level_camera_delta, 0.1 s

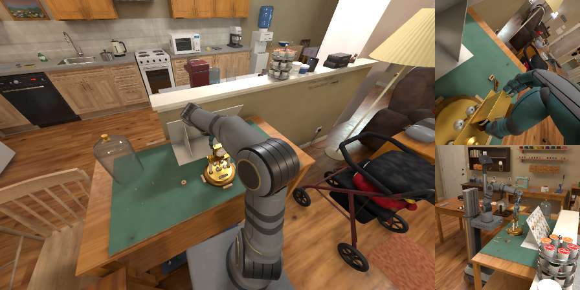R 7 443 480, 0 100 0, 91 0 41, 56, tips 13 5 104, 20 74 105, 6 74 105. Base. Camera 659, 0 68 73, 100 0 0

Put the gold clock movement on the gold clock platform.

R515466505497488498469t501524497i499487500m500488498 B500500500
